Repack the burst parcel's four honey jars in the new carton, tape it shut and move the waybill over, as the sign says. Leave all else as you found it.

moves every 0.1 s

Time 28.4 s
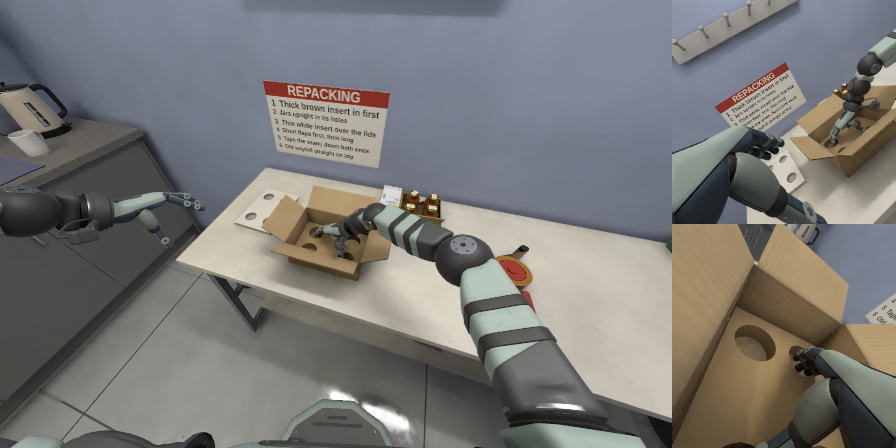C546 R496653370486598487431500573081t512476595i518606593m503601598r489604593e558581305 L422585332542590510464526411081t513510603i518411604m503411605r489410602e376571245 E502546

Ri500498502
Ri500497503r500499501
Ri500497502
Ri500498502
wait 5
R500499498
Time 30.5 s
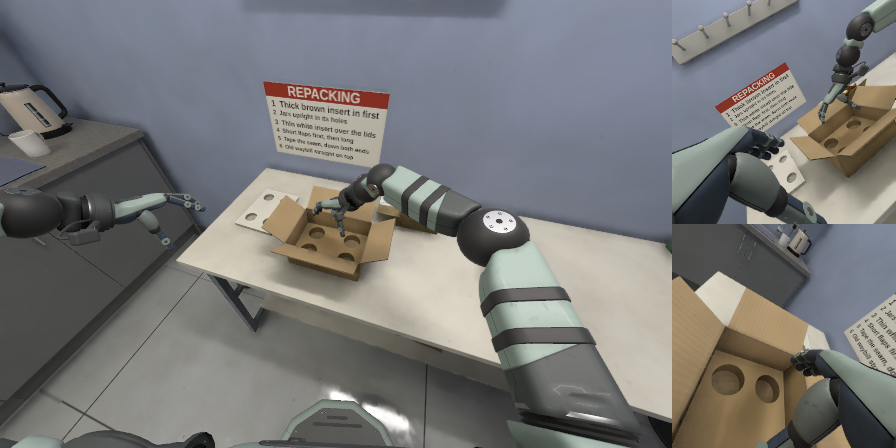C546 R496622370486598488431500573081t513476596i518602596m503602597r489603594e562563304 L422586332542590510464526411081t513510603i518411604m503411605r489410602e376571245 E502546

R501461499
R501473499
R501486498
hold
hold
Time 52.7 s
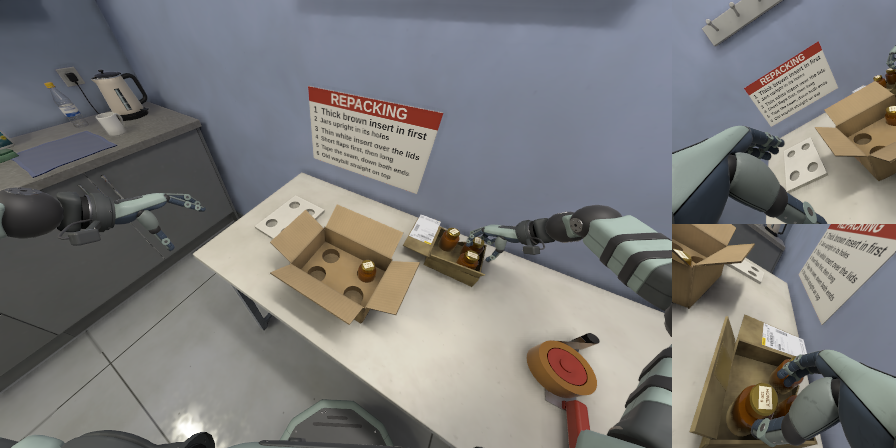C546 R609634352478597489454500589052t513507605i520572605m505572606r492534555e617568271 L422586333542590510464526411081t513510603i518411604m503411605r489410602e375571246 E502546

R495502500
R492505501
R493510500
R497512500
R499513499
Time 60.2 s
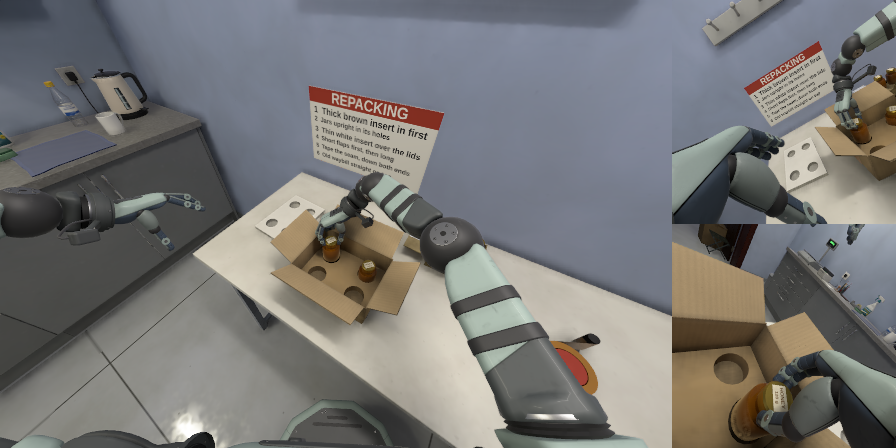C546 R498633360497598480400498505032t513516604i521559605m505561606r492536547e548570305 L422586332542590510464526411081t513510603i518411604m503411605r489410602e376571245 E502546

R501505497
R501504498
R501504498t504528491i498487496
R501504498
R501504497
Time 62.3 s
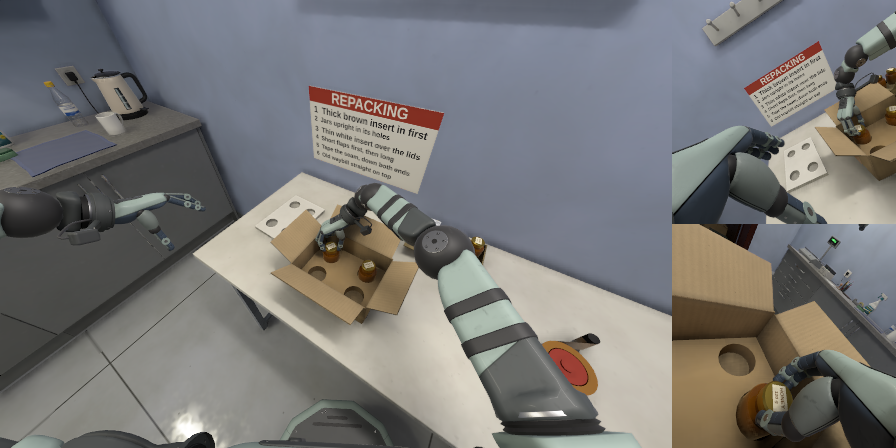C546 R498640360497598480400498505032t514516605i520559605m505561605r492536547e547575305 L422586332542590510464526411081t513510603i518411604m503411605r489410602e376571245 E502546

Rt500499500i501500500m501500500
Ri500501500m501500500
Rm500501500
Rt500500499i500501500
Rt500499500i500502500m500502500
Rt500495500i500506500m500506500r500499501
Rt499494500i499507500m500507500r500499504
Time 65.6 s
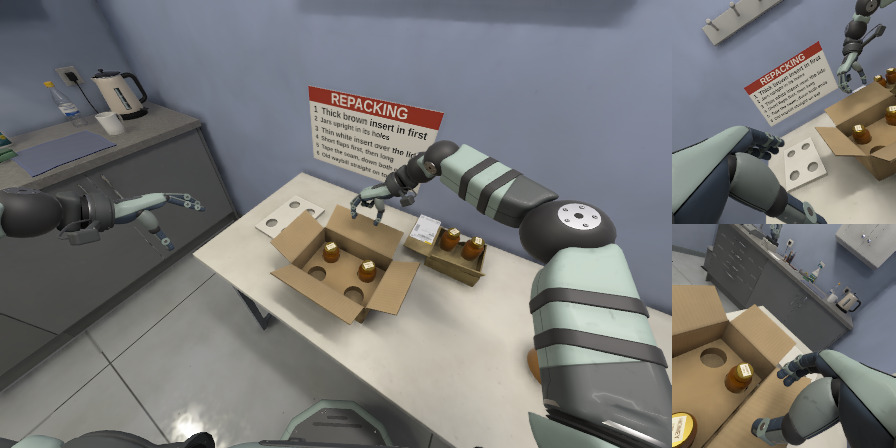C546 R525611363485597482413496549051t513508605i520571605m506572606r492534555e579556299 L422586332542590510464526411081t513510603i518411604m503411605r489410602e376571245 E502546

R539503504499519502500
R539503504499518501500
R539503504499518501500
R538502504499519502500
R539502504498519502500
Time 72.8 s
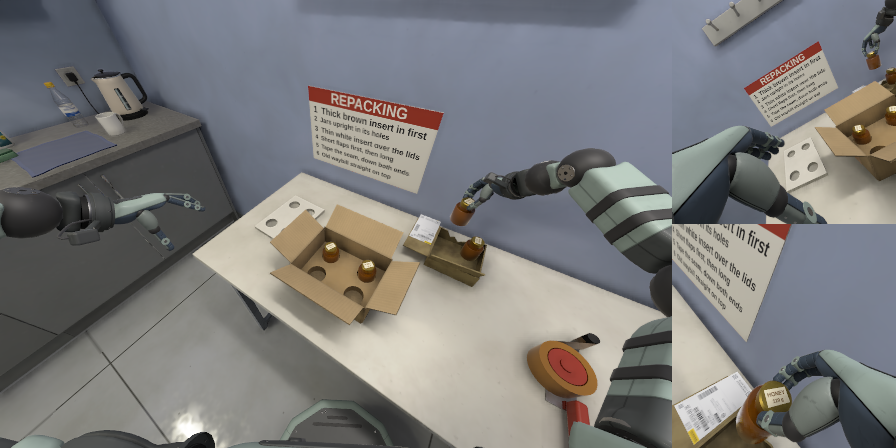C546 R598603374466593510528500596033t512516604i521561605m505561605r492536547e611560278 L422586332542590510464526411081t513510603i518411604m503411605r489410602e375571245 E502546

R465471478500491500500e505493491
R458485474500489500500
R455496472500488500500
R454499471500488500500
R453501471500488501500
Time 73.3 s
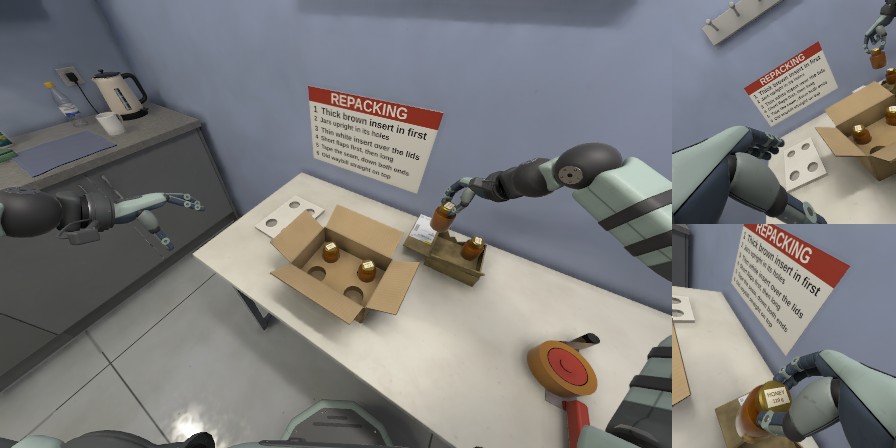C546 R578598362465594504510500600033t512516604i521561605m505561605r492536547e615558272 L422586333542590510464526411081t513510603i518411604m503411605r489410602e375571245 E502546

R453501471500488501500
R453501471500487501500
R453501472500487500500
R453501472500488500500
R453501472499488500500e494499509
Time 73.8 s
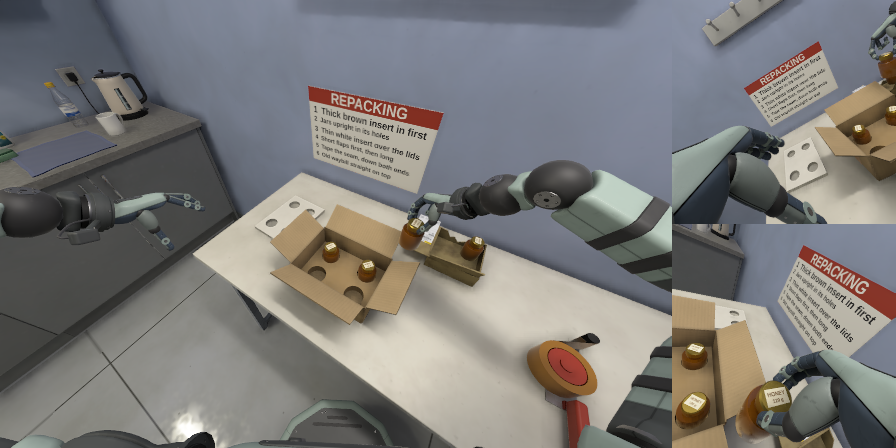C546 R550599345465594495485499599033t512516604i521561605m505561605r492536547e615557272 L422586333542590510464526411081t513510603i518411604m503411605r489410602e375571246 E502546

R454501471499487501500e493502511
R454502471500487501500
R454502471500488500500
R454502471500488500500
R455504472500488501500t504529491i497485496
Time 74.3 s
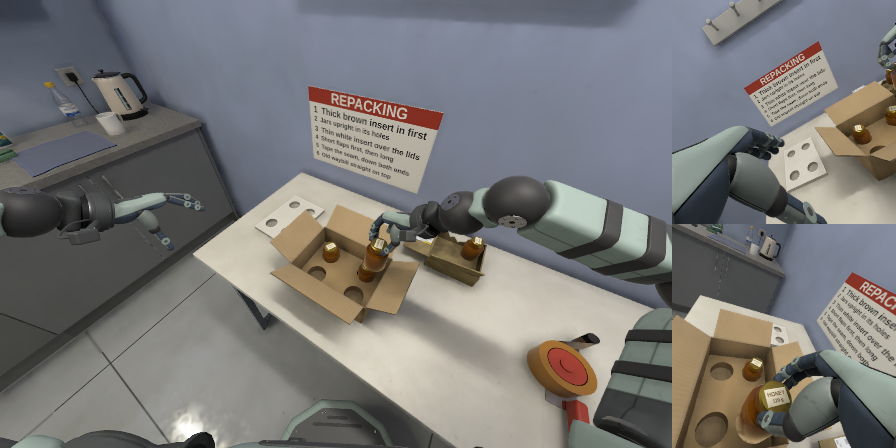C546 R525601330467594487463500593032t513516604i521561605m505561605r492536547e609556278 L422586333542590510464526411081t513510603i518411604m503411605r489410602e376571246 E502546

R459512475500489501500
R474529483500493500500
R490544492e496526512
R500549498
R502546499
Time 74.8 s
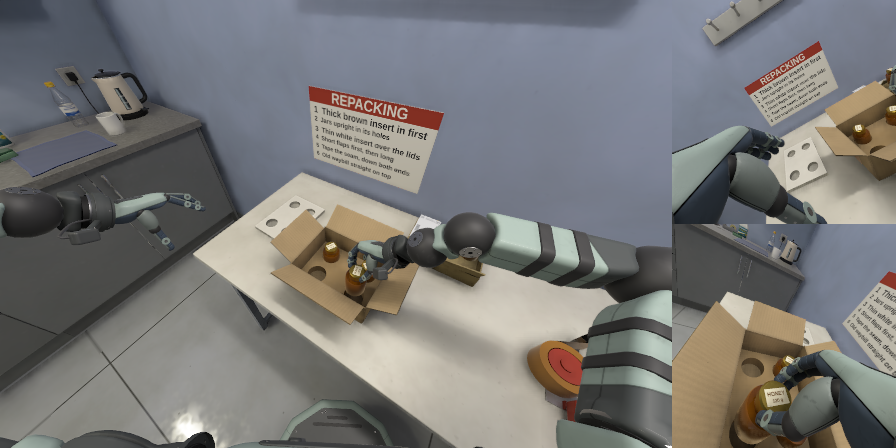C546 R515618325468594484455500589033t514516605i519561605m505561605r492536547e605564285 L422586333542590510464526411081t513510603i518411604m503411605r489410602e376571246 E502546

R502535499
R501523498
R501510499
R501502499
hold
R501499499
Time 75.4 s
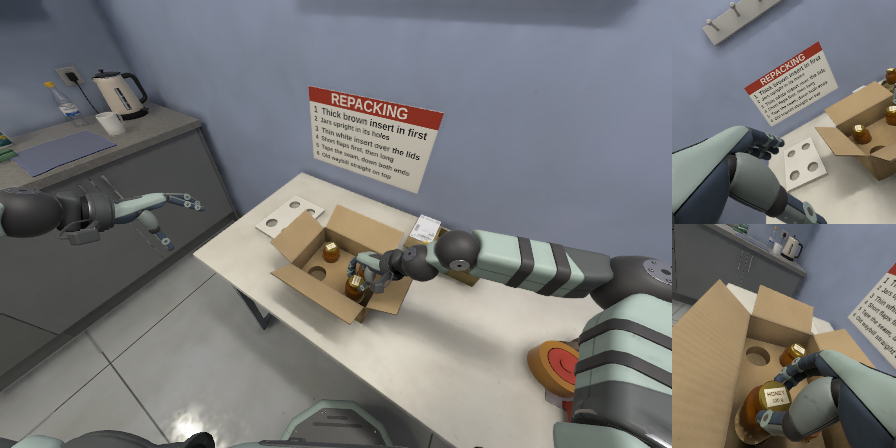C546 R515629324468594484455500590033t514516605i519561605m505561605r492536547e605570286 L422586333542590510464526411081t513510603i518411604m503411605r489410602e376571246 E502546

hold
R501501500t501529491i499485496m500486496
R501502502
R501503502
R501503502
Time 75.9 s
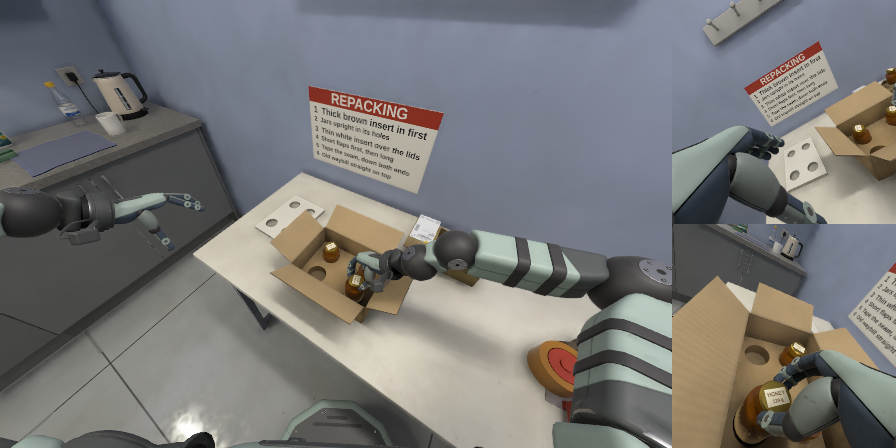C546 R516631326468594484455500590033t513516604i520561605m506561606r492536547e605571286 L422586333542590510464526411081t513510603i518411604m503411605r489410602e376571245 E502546

R501504501
R501504500
R501504499
R501504499
R501505499
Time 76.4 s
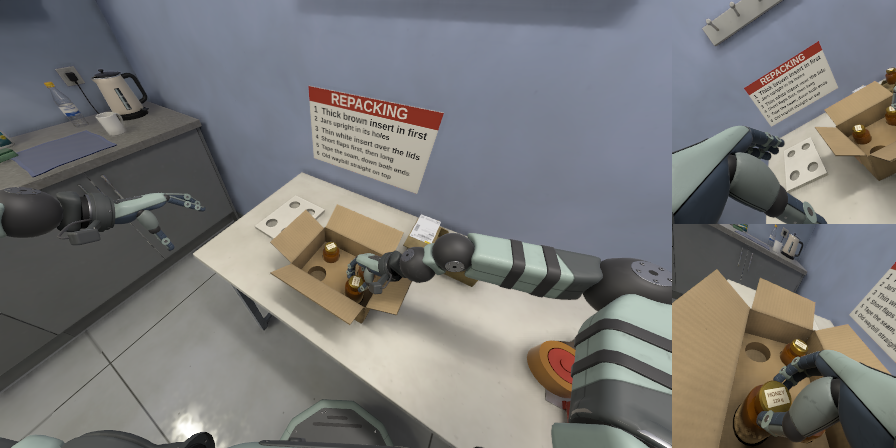C546 R516633326468594484455500590033t512516604i520561605m506561606r492536547e605572287 L422586333542590510464526411081t513510603i518411604m503411605r489410602e376571246 E502546

R501505499
R501504499
R501504499
R501504499
R501504499
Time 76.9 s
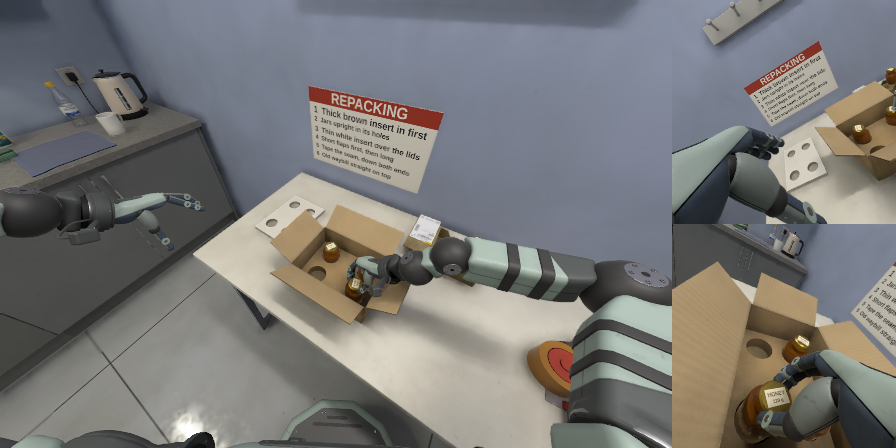C546 R516637326468594484455500590033t512516604i520561605m506561606r492536547e605574287 L422586333542590510464526411081t513510603i518411604m503411605r489410602e376571245 E502546

R501504498
R501505498
R501505499
R501504499
R501504499
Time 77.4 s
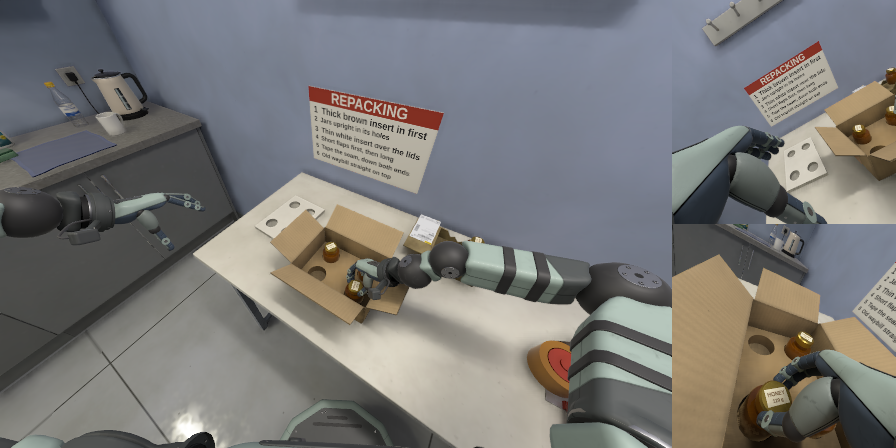C546 R516639326468593484455500589033t513516604i520561605m506561606r492536547e605575287 L422586333542590510464526411081t513510603i518411604m503411605r489410602e376571245 E502546

R501504499
R501498499
hold
hold
hold
R501499499
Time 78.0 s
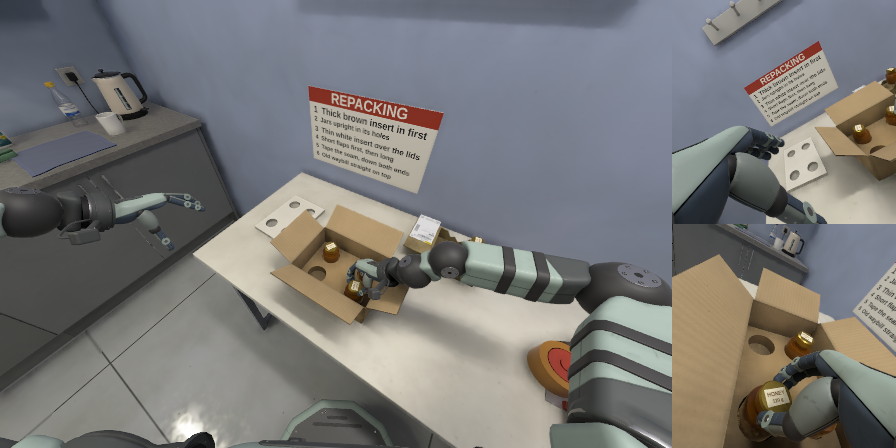C546 R515639326468594484455500590033t513516604i520561605m506561606r492536547e605575287 L422586333542590509464526411081t513510603i518411604m503411605r489410602e376571246 E502546

hold
R501500499t502522494i498489497m500489496
Rt501508499i499496499m500496499
Rt500499500i500501500m500501500
hold
Rt499500500i500501500m500501500
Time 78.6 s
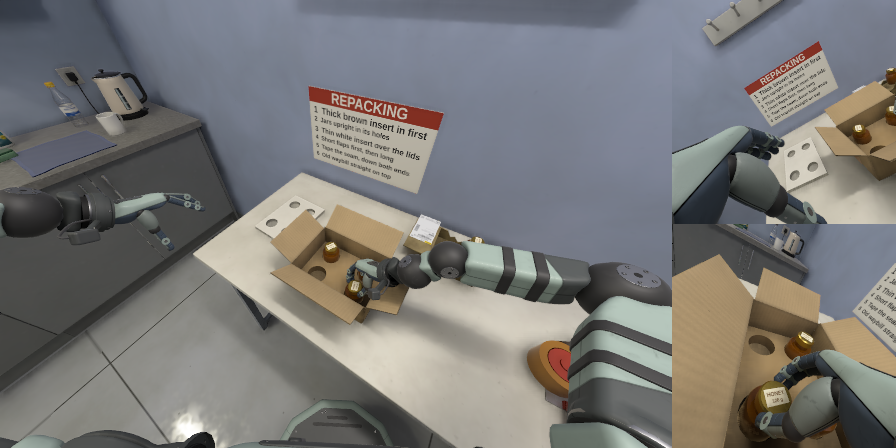C546 R515639326468594484455500590036t513514605i520562605m506563606r492536547e605575287 L422586333542590510464526411081t513510603i518411604m503411605r489410602e376571246 E502546

Rt499500500m500501500
Rt500498500i500503500m500503500
Rt500494500i500507500m500507500r500499502
Rt500495500m500505500r500499504
Rt500498500i500503500r500499504
Rr500499505
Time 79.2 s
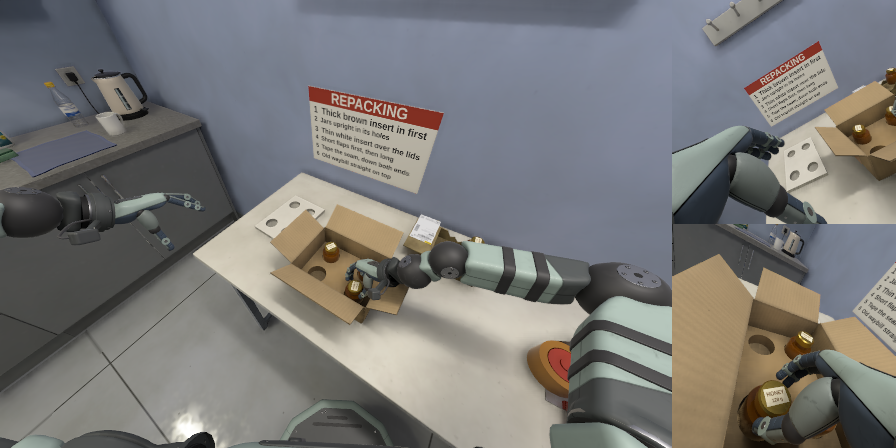C546 R516639326468594484455500590048t513509605i520569605m506569606r492535550e605575287 L422586333542590510464526411081t513510603i518411604m503411605r489410602e376571246 E502546

Rr500499505
Rt500501500
hold
Rr500500501
R501497499t500499500i500502500m500502500
R501489499t500497500i500503500m500503500
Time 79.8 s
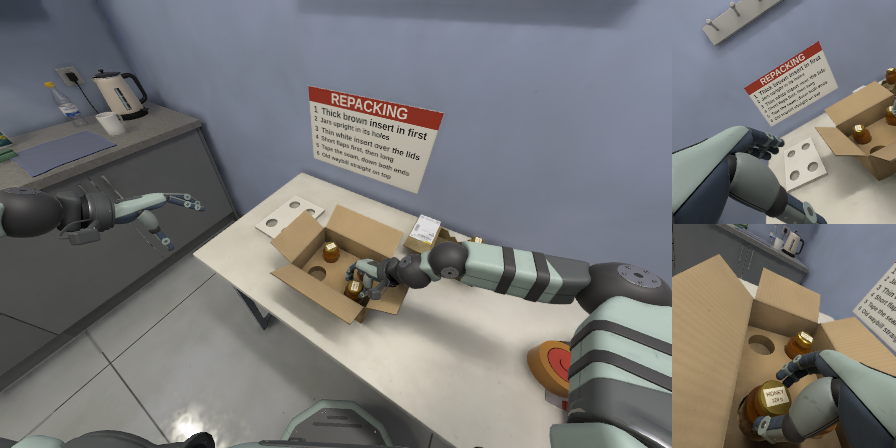C546 R516639326468594484455500590046t513510605i520569605m506569606r492534555e605575287 L422586333542590510464526411081t513510603i518411604m503411605r489410602e376571246 E502546

R501478499
R501465499499499501500
R501455500
R505450501500501500500
R512452503500503500500e504477491
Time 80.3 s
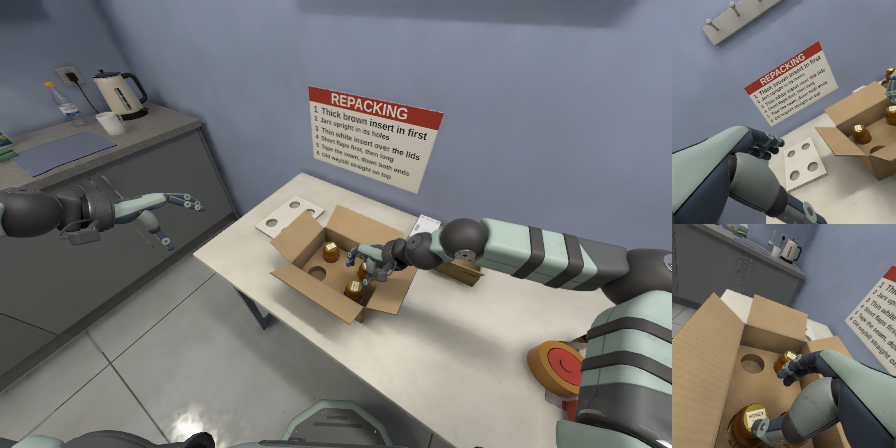C546 R516623326467593484455500589052t513507605i520571605m506572606r492534555e605564285 L422586333542590510464526411081t513510603i518411604m503411605r489410602e376571246 E502546

R527466508500505500500e513489484
R541483514500508500500
R549497517500510500500
R551505518500511500500
R551508517500510500500
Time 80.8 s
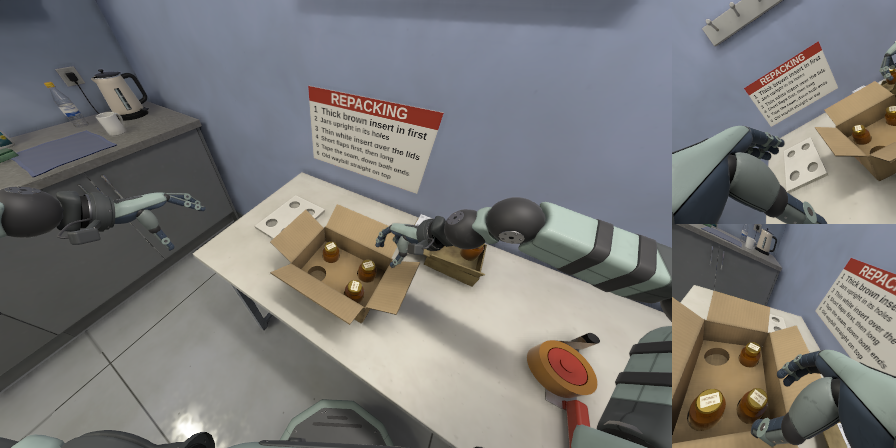C546 R534612333466593488467500595052t513507605i520571605m506572606r492534555e615562274 L422586333542590510464526411081t513510603i518411604m503411605r489410602e375571246 E502546

R550508517500510500500
R550508517500511500500
R550508518500511499500
R550509518500511499500e508509488
R550508517501511500500e506510490
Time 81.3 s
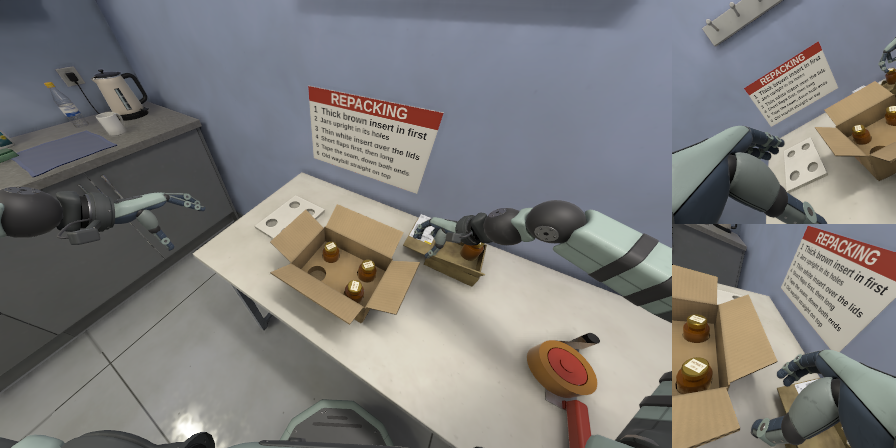C546 R563616344464593496488500599052t513507605i520571605m506572606r492534555e621566265 L422586333542590510464526411081t513510603i518411604m503411605r489410602e375571246 E502546

R550508517501510500500
R549508517500510500500
R549508517500511499500
R549508517500511499500
R549508517500511500500
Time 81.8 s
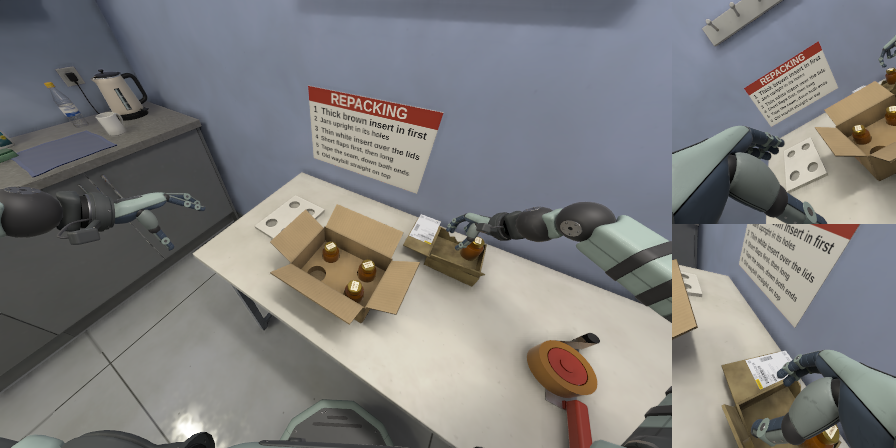C546 R589621354464593503508500600052t513507605i520571605m506572606r492534555e622568262 L422586333542590510464526411081t513510603i518411604m503411605r489410602e375571246 E502546

R549508517500511500500
R549507518501510500500
R548508517501510499500
R543512515500510499500
R536516512500508500500
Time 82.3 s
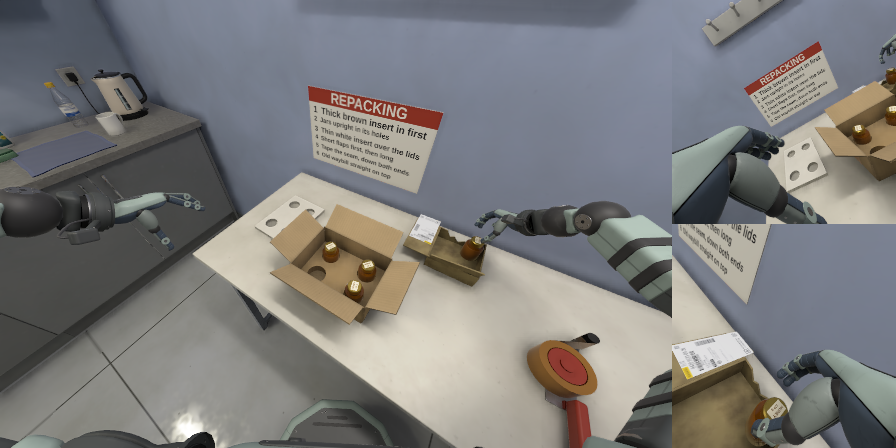C546 R615626364465593509527500596052t513507605i520571605m506572606r492534555e620569267 L422586333542590510464526411081t513510603i518411604m503411605r489410602e375571246 E502546

R521518507501505500500
R508517502
R502510499
R500503499
hold
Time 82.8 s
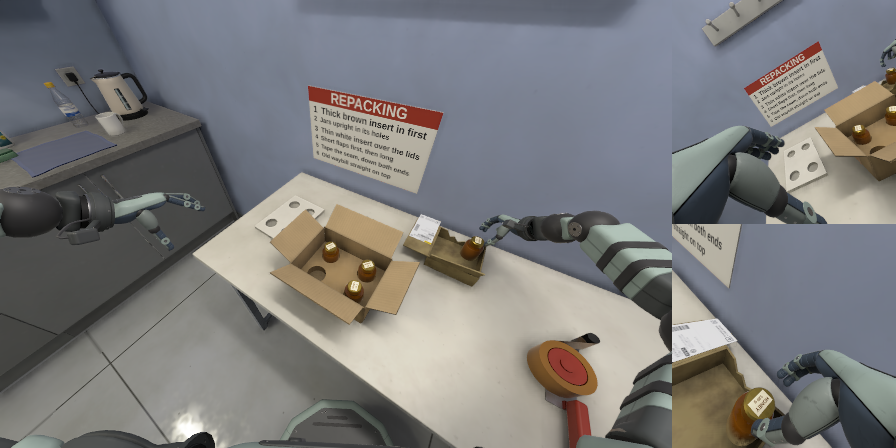C546 R620633366465593511531500595052t513507605i520571605m506572606r492534555e618572270 L422585333542590510464526411081t513510603i518411604m503411605r489410602e375571246 E502546

hold
R495501500e499505502
R491504501
R493509501
R496512500500500500500
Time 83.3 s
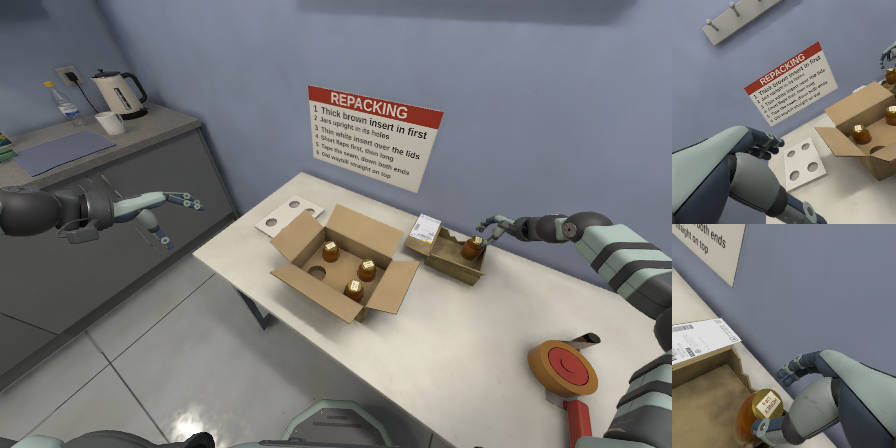C546 R618634366466593511531500595052t513507605i520571605m506572606r492534555e618574270 L422585333542590510463526411081t513510603i518411604m503411605r489410602e375571246 E502546

R499513499
R500511499
R500506499
hold
hold
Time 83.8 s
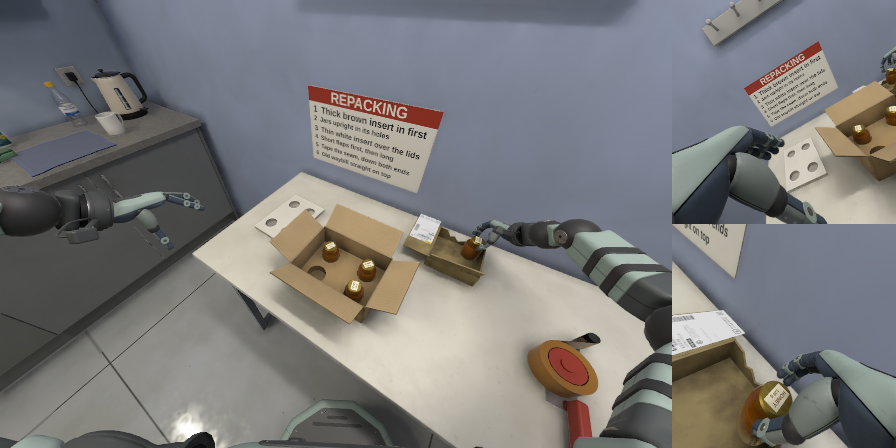C546 R618640367465593511531500595052t513507605i520571605m506572606r492534555e618576271 L422585333542590510464526411081t513510603i518411604m503411605r489410602e375571246 E502546

hold
Rt500503500i500497500m500496500
Rt500505500i500495500m500494500
hold
Rt500504500i500495500m500494499
Rt500504500i500495500m500494499
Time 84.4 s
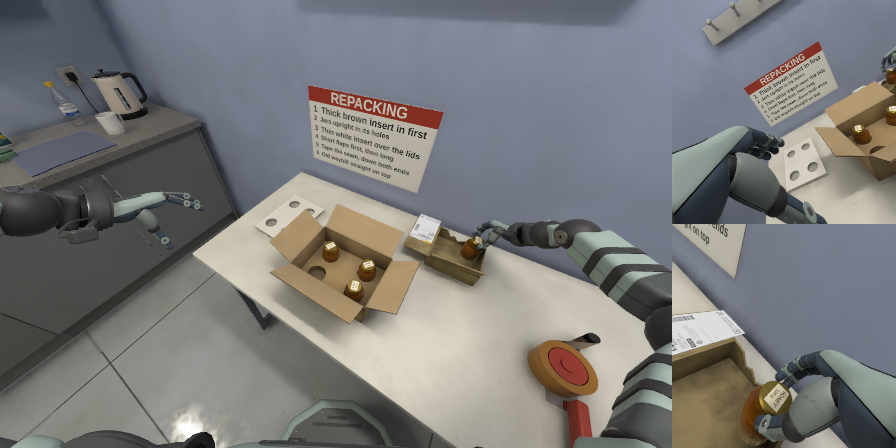C546 R618640367466593511531500595040t513512605i520566605m506564605r492534555e618576271 L422585333542590510464526411081t513510603i518411604m503411605r489410602e375571246 E502546

Rt500504500i500495500m500494500
Rt500504500i500495500m500495500
Rt500499500i500495500m500501500
Ri500494500
Rt500507499i499497500m499496499
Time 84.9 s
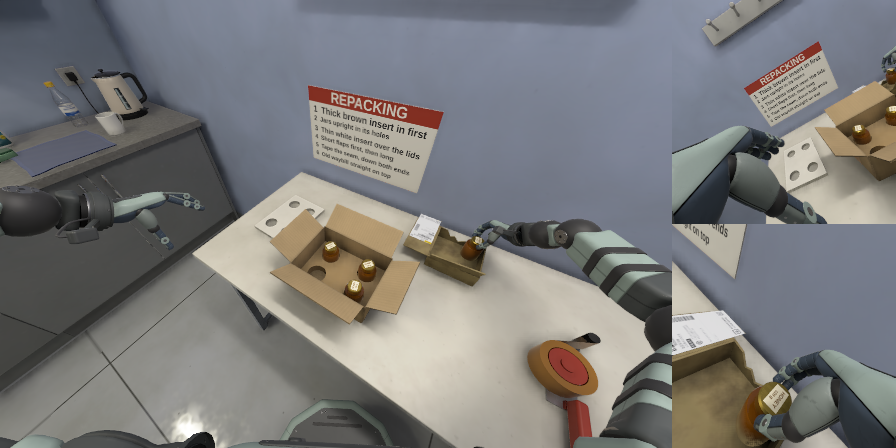C546 R618640367466593511531500595037t513512605i521560606m506563605r492534555e618576271 L422585333542590510464526411081t513510603i518411604m503411605r489410602e375571246 E502546

Rt501520496i499493498m499490497r500500498
Rt502524495i498492498m499488497
Rt502519496i499493498m500492498r500500497
Rt502521495i499491497m500490497
Rr500500498
Rt502521495i499490498r500500498
Rt502522495m500489497r500500498
R500496499t502523494m500489496r500500498
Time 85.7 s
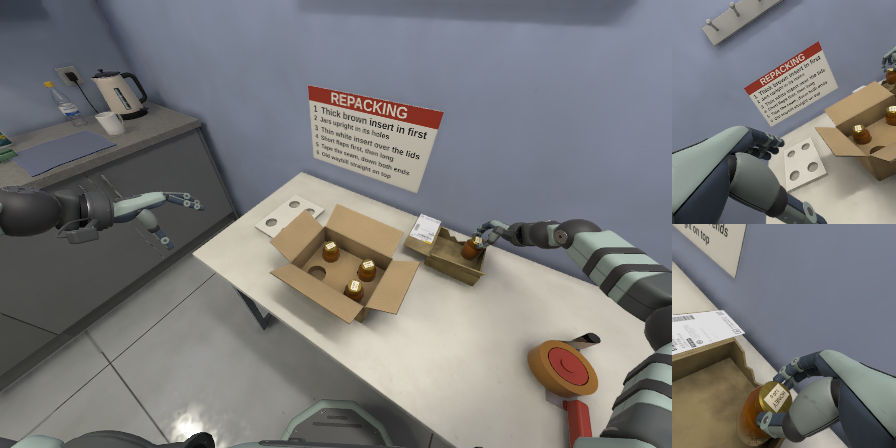C546 R618640367466593511531500595033t513515604i520560605m505561605r492534550e618576271 L422585333542590510464526411081t513510603i518411604m503411605r489410602e375571246 E502546

R500489499i498489497m500488496r500500498
R499481499t502524494r500501498
R499476499i498488497
R500467499t502526493m500487496r500501499
R500455499t502528491i499487496m500486495r500501499
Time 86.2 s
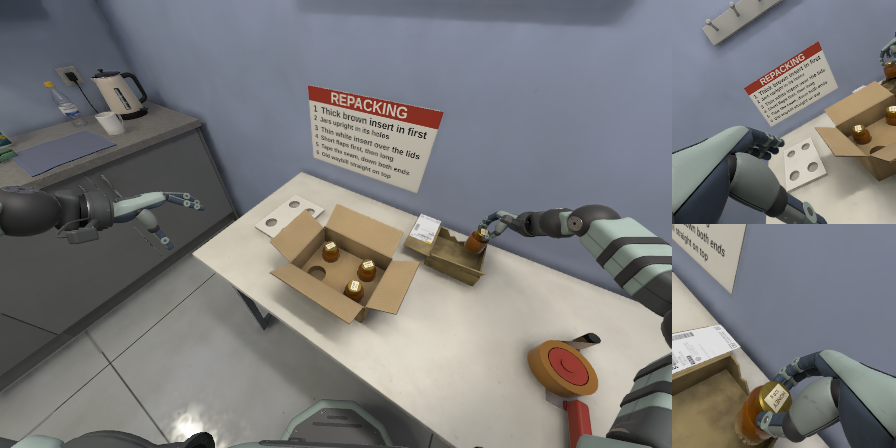C546 R618630367466593511531500595033t513515605i520560605m505561605r492535548e618571270 L422585333542590510464526411081t513510603i518411604m503411605r489410602e375571246 E502546

R500446499
R499444499
R496444499m499486495
R491445498500499500500e491478508
R481452495500498500500
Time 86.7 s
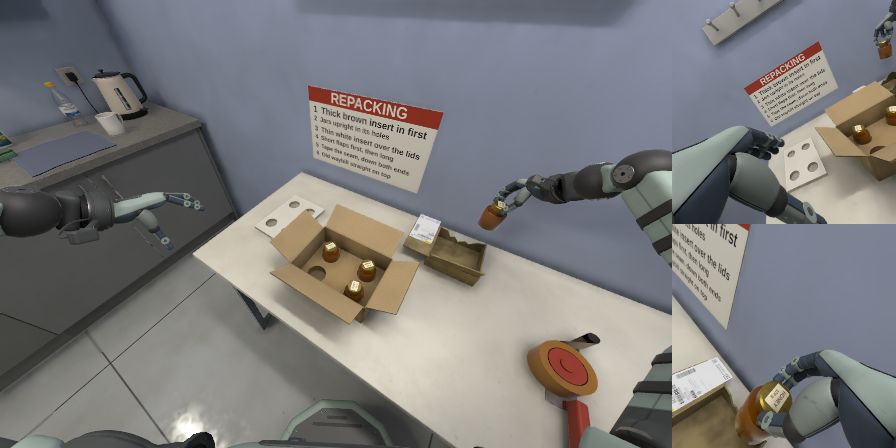C546 R615599366465593511530500595032t512515604i521560605m505561605r492536547e616560271 L422586333542590510464526411081t513510603i518411604m503411605r489410602e375571246 E502546

R467463493500496500500
R456477491500495500500
R449491490500494500500
R446501489500493500500
R447505489500494500500
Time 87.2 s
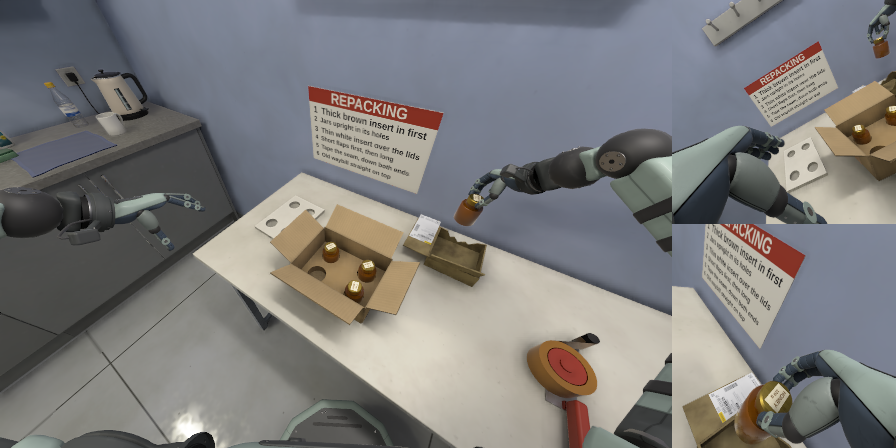C546 R593592362465593508521500598032t512515604i521560605m505561605r492536547e616556269 L422586333542590510464526411081t513510603i518411604m503411605r489410602e375571246 E502546

R447505489500494501500
R446505489500493501500e495503509
R446506489500493500500
R447506489500494500500
R447506490500494501500
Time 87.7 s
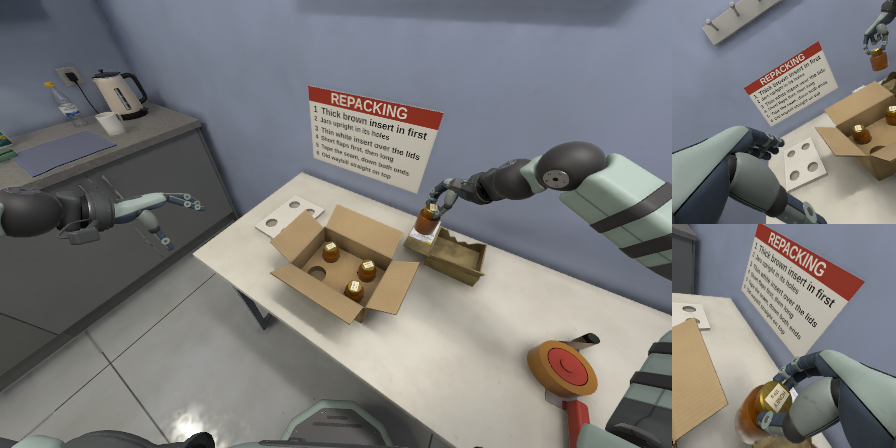C546 R562596356464593503509500600032t512515604i521560605m505561605r492536547e614556273 L422586333542590509464526411081t513510603i518411604m503411605r489410602e375571245 E502546

R447506489500494501500
R447505489500494500500e483498520
R447505489500493500500
R447506489500493500500
R447506490500494500500
